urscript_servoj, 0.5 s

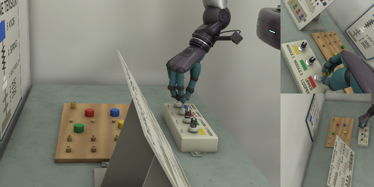R joints 27 54 5 138 -44 -41 -19, 343 1 81, 0 0 -100, 82 58 0, 7, tips 15 35 124, 24 57 126, 6 57 125, -10 42 56, -22 42 51. Torso joints 842. Base. Camera 511 1062 423, -4 -95 -30, -100 3 5
servoj([0.4790, 0.9474, 0.0955, 2.4025, -0.7709, -0.7127, -0.3350])
rq_move(238)
set_thumb([0.015, 0.035, 0.124])
set_index([0.024, 0.057, 0.126])
set_middle([0.006, 0.057, 0.125])
set_ring([-0.010, 0.042, 0.056])
set_little([-0.022, 0.042, 0.051])
set_torso([0.842])
set_base([0.000, 0.000, 0.0000])

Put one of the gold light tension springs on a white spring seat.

servoj([0.4674, 1.0062, 0.0834, 2.3779, -0.7507, -0.7437, -0.3648])
rq_move(255)
set_thumb([0.016, 0.046, 0.121])
set_index([0.022, 0.052, 0.124])
set_middle([0.006, 0.053, 0.123])
set_ring([-0.011, 0.042, 0.057])
set_little([-0.021, 0.041, 0.051])
